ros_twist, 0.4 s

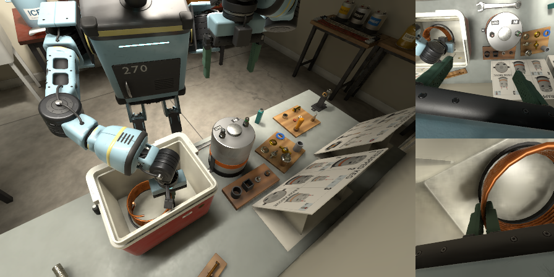R 555 -23 841, 0 -1 -100, 8 -100 1, 7. L 465 180 1266, 0 0 -100, 0 100 0, 110. Base. Camera 886 -34 1542, -60 25 -76, 32 95 6

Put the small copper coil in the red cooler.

right_twist: {linear: {x: 0.002, y: -0.001, z: -0.034}, angular: {x: 0.00, y: 0.00, z: 0.00}}
right_gripper: {position: 0.000}
left_twist: {linear: {x: 0.000, y: 0.000, z: 0.000}, angular: {x: 0.00, y: 0.00, z: 0.00}}
left_gripper: {position: 0.110}
cmd_vel: {linear: {x: 0.000, y: 0.000}, angular: {z: 0.000}}
